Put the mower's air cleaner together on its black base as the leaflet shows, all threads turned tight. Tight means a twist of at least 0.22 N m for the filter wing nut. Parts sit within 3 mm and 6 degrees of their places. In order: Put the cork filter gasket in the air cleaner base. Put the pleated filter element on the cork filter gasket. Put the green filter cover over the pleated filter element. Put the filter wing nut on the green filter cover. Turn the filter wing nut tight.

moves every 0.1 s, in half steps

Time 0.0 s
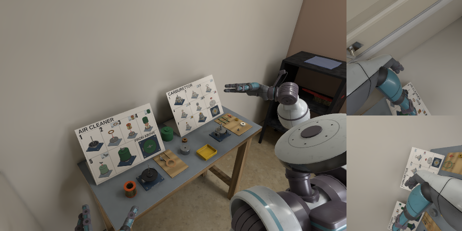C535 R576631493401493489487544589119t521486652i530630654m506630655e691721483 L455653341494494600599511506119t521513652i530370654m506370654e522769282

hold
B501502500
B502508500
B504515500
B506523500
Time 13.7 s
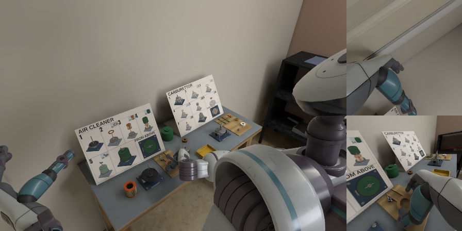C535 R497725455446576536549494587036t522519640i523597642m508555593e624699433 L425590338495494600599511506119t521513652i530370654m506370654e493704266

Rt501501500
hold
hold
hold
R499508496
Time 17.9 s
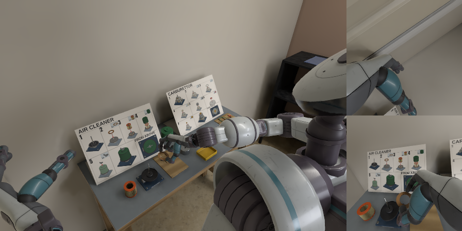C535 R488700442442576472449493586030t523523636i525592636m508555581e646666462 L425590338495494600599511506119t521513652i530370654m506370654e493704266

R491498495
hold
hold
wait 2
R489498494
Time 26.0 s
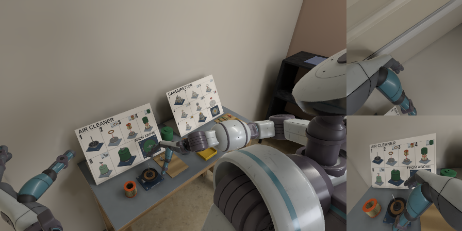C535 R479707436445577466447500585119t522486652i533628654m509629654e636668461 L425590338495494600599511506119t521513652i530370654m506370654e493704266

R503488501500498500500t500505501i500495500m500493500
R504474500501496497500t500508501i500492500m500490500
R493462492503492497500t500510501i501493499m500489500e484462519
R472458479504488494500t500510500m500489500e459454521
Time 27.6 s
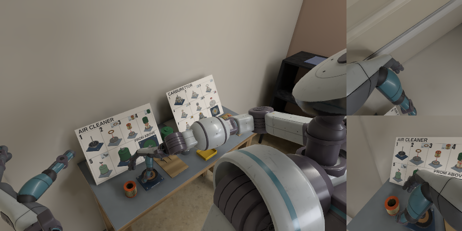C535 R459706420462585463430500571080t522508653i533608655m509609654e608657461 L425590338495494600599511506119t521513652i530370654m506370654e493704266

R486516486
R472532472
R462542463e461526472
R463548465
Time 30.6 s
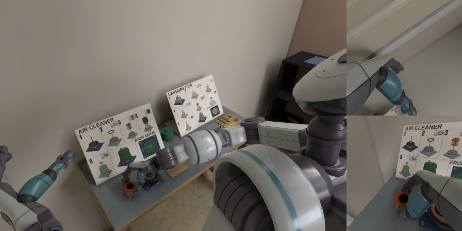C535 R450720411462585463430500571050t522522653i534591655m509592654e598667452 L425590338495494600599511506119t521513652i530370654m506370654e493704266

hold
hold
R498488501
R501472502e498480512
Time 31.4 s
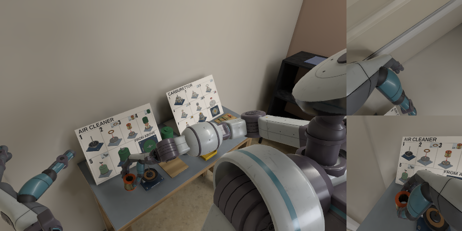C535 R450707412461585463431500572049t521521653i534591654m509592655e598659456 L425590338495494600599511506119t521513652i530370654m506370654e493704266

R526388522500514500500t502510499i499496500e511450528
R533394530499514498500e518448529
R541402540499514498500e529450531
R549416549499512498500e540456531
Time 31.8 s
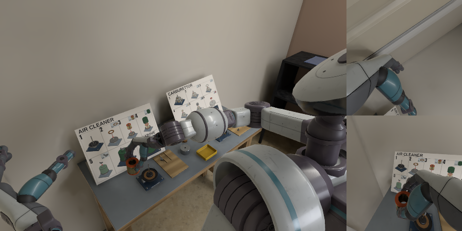C535 R457682418458585468439500579049t523521653i534591655m509591655e602649462 L425590338495494600599511506119t521513652i530370654m506370654e493704266

R555452553500512500500e554474528
R555490552500510500500e557494520
R546540546500510500500e555522509
R536574537499508498500e549542498
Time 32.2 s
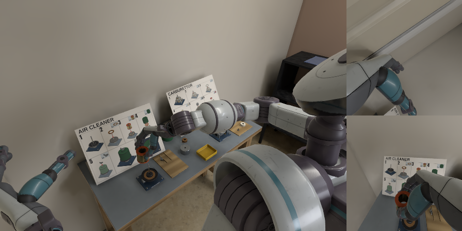C535 R467679428455585471445500584049t523521653i534591655m509591655e613647466 L425590338495494600599511506119t521514652i530370654m506370654e493704266

R522596524e537552490
R511598513500502500500e526552485
R504588505e517544483
R503570501e509536486
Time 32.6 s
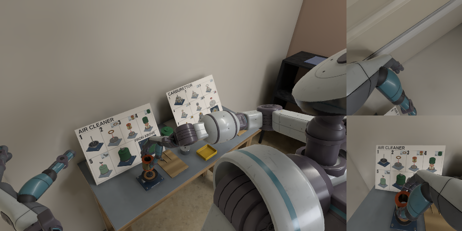C535 R471698432455585472447500585049t523521653i534591655m509591655e618657464 L425590338495494600599511506119t521513652i530370654m506370654e493704266

R500546500e505524490
R502536499
R500516500
R500510500
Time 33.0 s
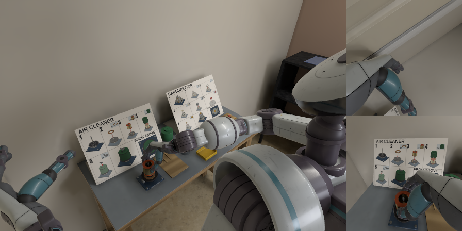C535 R471705432455585472447500585049t523521653i534591655m509591655e619661462 L425590338495494600599511506119t521513652i530370654m506370654e493704266

hold
hold
R500500500
Rt500510499
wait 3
R500498500
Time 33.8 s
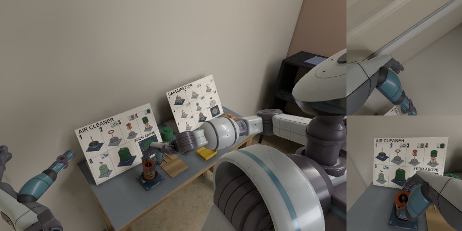C535 R471706432455585472447500585049t522521653i534591655m509591655e619661462 L425590338495494600599511506119t521513652i530370654m506370654e493704266

hold
hold
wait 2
R500504500501500497500
R502508499503500497500
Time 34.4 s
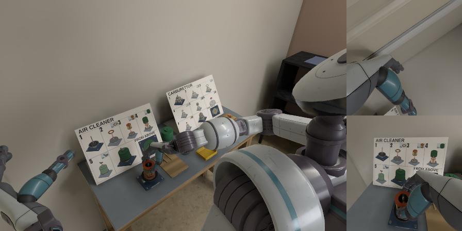C535 R471706432456585472447500585049t522521653i534591655m509591655e619661462 L425590338495494600599511506119t521514652i530370654m506370654e493704266

R502510499
R500512500
R500512500
R500512500
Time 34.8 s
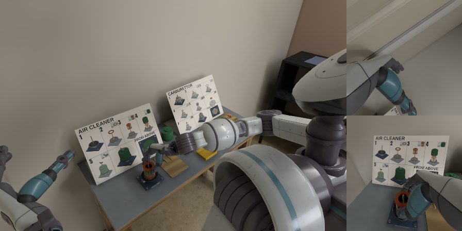C535 R471708432456586473447500585049t522521653i534591655m509591655e619662461 L425590338495494600599511506119t521513652i530370654m506370654e493704266

R500510500
R500510500
R500510500
R500512500
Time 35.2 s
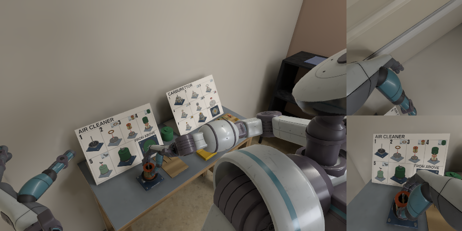C535 R471710432456586473447500585049t522521653i534591655m509591655e619663461 L425590338495494600599511506119t521513652i530370654m506370654e493704266

hold
hold
R500500500
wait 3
Rt499510498
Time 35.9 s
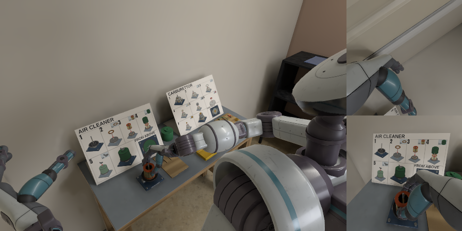C535 R471711432456586473447500585049t522521653i534591655m509591655e619664461 L425590338495494600599511506119t521513652i530370654m506370654e493704266

hold
Rt499505499i500498499m500497499
Rt501500500i500501500m500499500
Rt501500500m500501500
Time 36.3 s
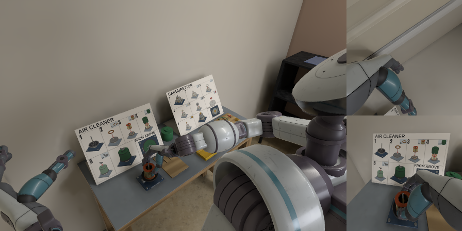C535 R471711432456586473447500585051t522521653i534591655m509592655e619664461 L425590338495494600599511506119t521513652i530370654m506370654e493704266

R502500499t500499500m500501500
Rt500499500i500501500m500501500
Ri500502500m500501500
Rt500495500i500506500m500506500
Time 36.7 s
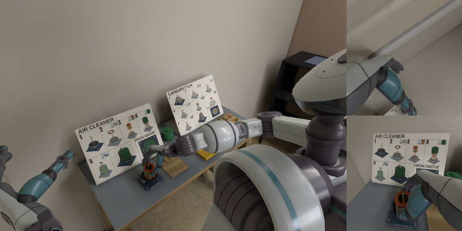C535 R471711432456586473447500585054t523519653i534593655m509594655e619664461 L425590338495494600599511506119t521513652i530370654m506370654e493704266

Rt499496500i500506500
Rt499497500
Rt499501500
R501494502t499499500i500503500m500502500
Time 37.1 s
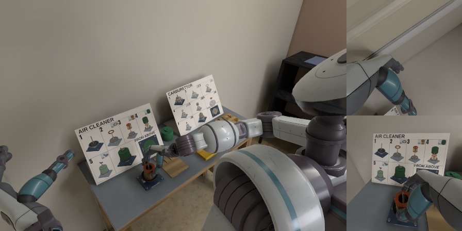C535 R471711432456586473447500585062t522516653i534599655m509599655e619664461 L425590338495494600599511506119t521513652i530370654m506370654e493704266

R503480503t500496500i500506500m500506500
R509458507t500492500i500509500m500509500
R517434515499500498500t500490500i500510500m500511500e511460522
R528416528501498497500t500489500i500511500m500511500e519440531
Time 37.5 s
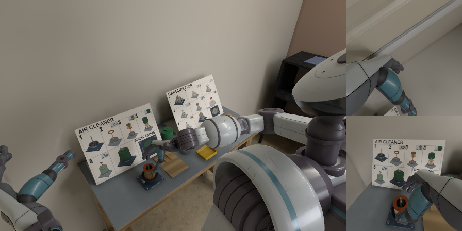C535 R474701434456586473447500585081t521508653i534609655m509609655e621660463 L425590338495494600599511506119t521513652i530370654m506370654e493704266

R536406542504496494500t500491500e528424538
R545414555507494491500t500495500e538420537
R551428570508492488500e545420534
R554446582508492488500e554426528
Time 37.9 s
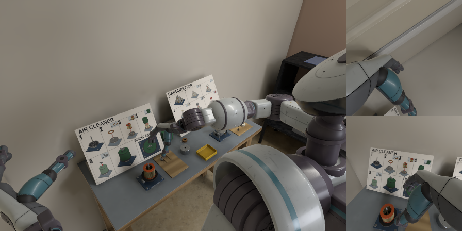C535 R483685446463590476444499583094t521501653i534615655m510615655e628645470 L425590338495494600599511506119t521513652i530370654m506370654e493704266

R555464592508492486500
R552480600510492487500
R549494603510492487500
R543508605508492488500e542464509
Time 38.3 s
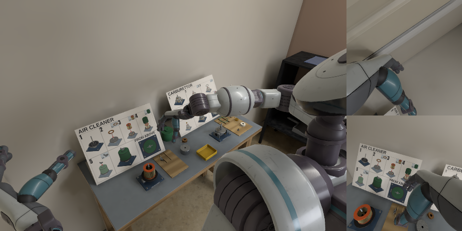C535 R494682466472594480439499579094t521501653i534615655m510615655e639635474 L425590338495494600599511506119t521513652i530370654m506370654e493704266

R536514608508492488500e531466507
R526524610510492487500e517474504
R517530609510492487500e503484503
R506534607510492487500e486490501
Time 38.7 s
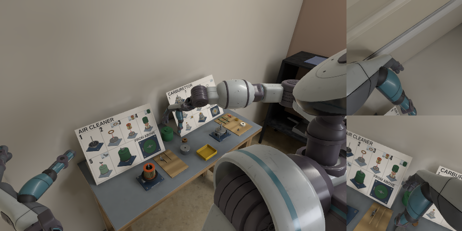C535 R499687488482597484434500575094t521501653i534615655m510615655e643629475 L425590338495494600599511506119t521513652i530370654m506370654e493704266

R495538607510492487500e468494502
R479536601509494490500e452496499
R467536590510496492500e439502498
R463528570509496494500e440504496
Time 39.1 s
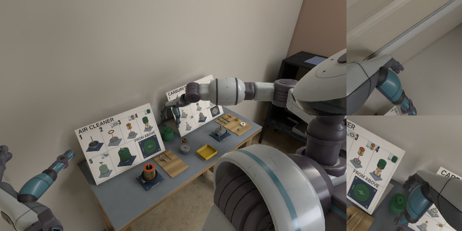C535 R495694509489599489431501572094t521501653i534615655m509615655e635628475 L425590338495494600599511506119t521514652i530370654m506370654e493704266

R471520546
R481508523502500499500
R492504507
hold
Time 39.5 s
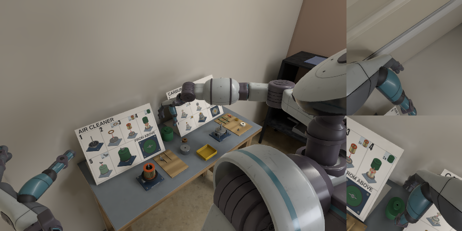C535 R492696513491599490430501572094t521501653i534615655m509615655e628629474 L425590338495494600599511506119t521513652i530370654m506370654e493704266

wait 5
R499500498
hold
hold
hold
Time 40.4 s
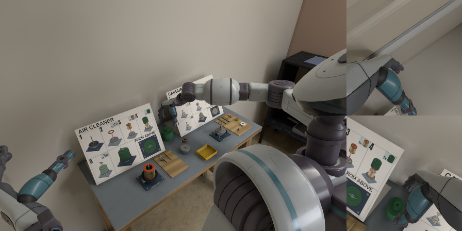C535 R492696513490599490430500572094t521501653i534615655m509615655e628629474 L425590338495494600599511506119t521513652i530370654m506370654e493704266

R498514501
R498530501
R496556500
R494570500t500502500m500499500e488534492
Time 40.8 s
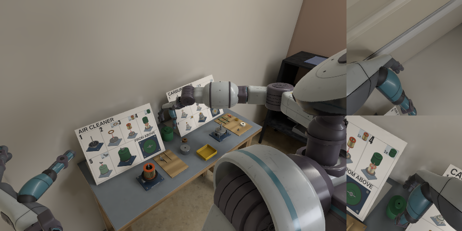C535 R492702513490599490430500572094t521501653i534615655m509615655e627632473 L425590338495494600599511506119t521513652i530370654m506370654e493704266

R493576498t500505500i500497500m500495500e486534491
R495564498t500505500e488530492
R496548495t500505500i500496500m500495500
R499536496t500505500i500497500m500495500
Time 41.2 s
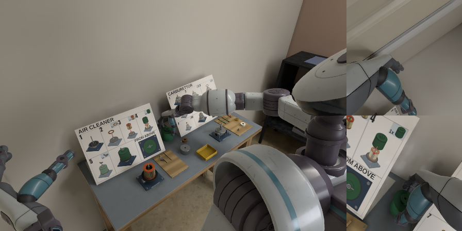C535 R490716512490599490430500572084t521506653i534611655m509610655e624639471 L425590338495494600599511506119t521513652i530370654m506370654e493704266

R497518499t500505500i500496500m500495500
R500508500t500505500i500496500m500495500
Rt500504500i500496500m500495500
Rt500504500i500496500m500495500
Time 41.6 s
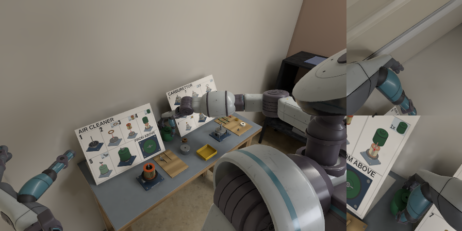C535 R490718512490599490430500572075t522511653i534607655m509605655e624640471 L425590338495494600599511506119t521513652i530370654m506370654e493704266

Rt500499500i500496500m500500499
Ri500496500
Ri500496500
Ri500496500
Rt500503500i500500499m500499500
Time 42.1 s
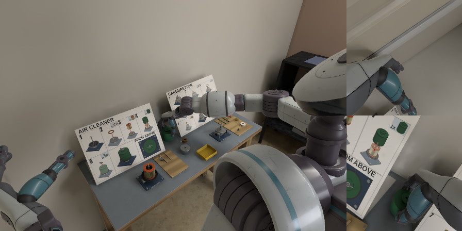C535 R490718512490599490430500572074t521509653i534602655m509605654e624640471 L425590338495494600599511506119t521513652i530370654m506370654e493704266

Rt500509500i500499500m500497500
Rt500513500i499497500m500495500
Rt501512500i499495500m500494500
Rt501512499i499493499m499493499
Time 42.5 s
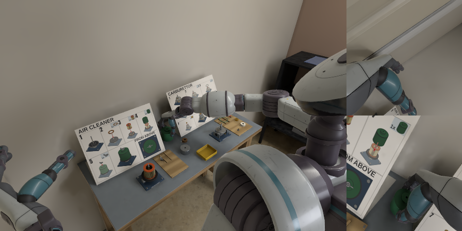C535 R490718512490599490430500572071t521513653i534603655m509604654e624640471 L425590338495494600599511506119t521513652i530370654m506370654e493704266

R502494495
R508486488i500493500
R518470474
R526454457
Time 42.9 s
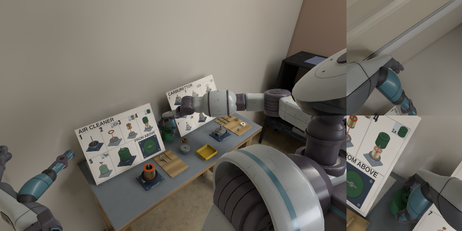C535 R492715510490599490430500572070t522512653i534603655m509603654e627639472 L425590338495494600599511506119t521513652i530370654m506370654e493704266

R528438440500502500500e546468512
R527428425500504500500e541464512
R518424414499506498500e530464510
R508430406497508499500e514472508
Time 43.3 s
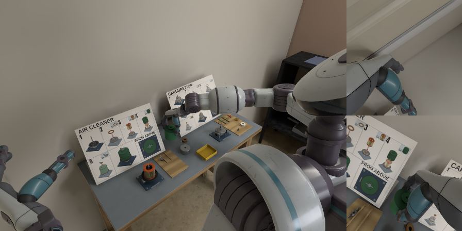C535 R497701496490599491433499574070t522512653i534602655m509603654e636633474 L425590338495494600599511506119t521513652i530370654m506370654e493704266

R495434405497510499500e496474506
R488438404497510499500e480476504
R478444399499510498500e464480501
R469452398499510498500e448482499
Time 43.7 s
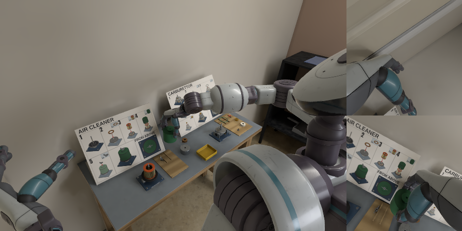C535 R495689477489599492438500579070t522512653i534602655m509603654e633629475 L425590338495494600599511506119t521513652i530370654m506370654e493704266

R459460396499510498500e434486496
R453466396499510498500e424488491
R447474398499510498500e415494486
R443482400499508498500e407498481
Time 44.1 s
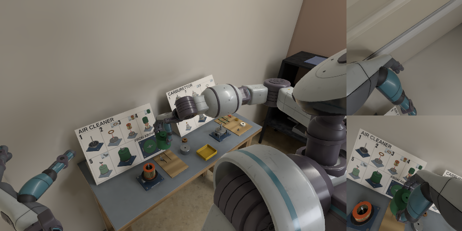C535 R488682458489599492443500582070t522512653i534602655m509603654e619627473 L425590338495494600599511506119t521513652i530370654m506370654e493704266

R440498403499508498500e404506475
R437514404500506500500e405512471
R442534418e415522469
R453556435e434534470
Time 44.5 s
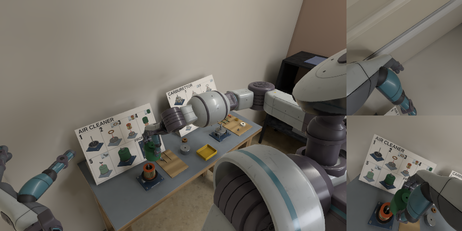C535 R475682439488599493448500585070t522512653i534602655m509603654e600629467 L425590338495494600599511506119t521513652i530370654m506370654e493704266

R469568460e460540475
R485564482t500512499m501494499e483536483
R497554497e497530493
R503538501e503522497
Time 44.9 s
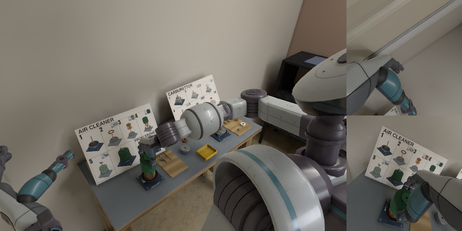C535 R470697431489599493448500585070t521512653i534602655m509603654e595636464 L425590338495494600599511506119t521514652i530370654m506370654e493704266

R503522501
R500512500
R499508498
R499504498
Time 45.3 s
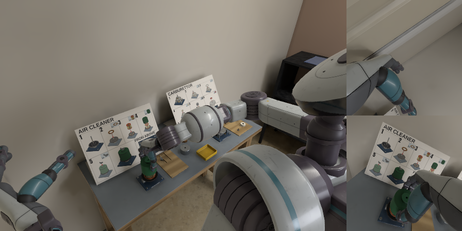C535 R470700432489599493447500585070t521512653i534602655m510603654e595638463 L425590338495494600599511506119t521513652i530370654m506370654e493704266

hold
hold
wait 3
R501500497
R500504496
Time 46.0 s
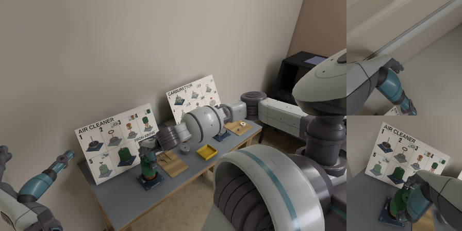C535 R470700431488599493447500585070t521512653i534602655m510603654e595638463 L425590338495494600599511506119t521513652i530370654m506370654e493704266

R499510498
R500512500
R500512500
R500512500
